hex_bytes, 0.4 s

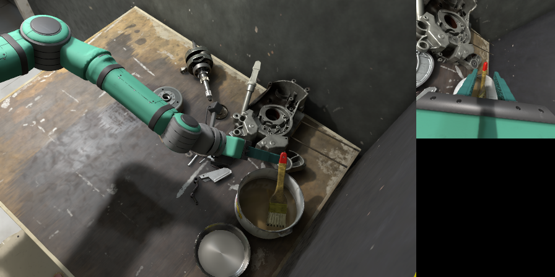R 198 834 428, 84 55 7, 50 -70 -51, 48. Camera 983, 4 87 50, 100 -4 0

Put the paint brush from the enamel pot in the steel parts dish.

7E47D78647F48098039FF
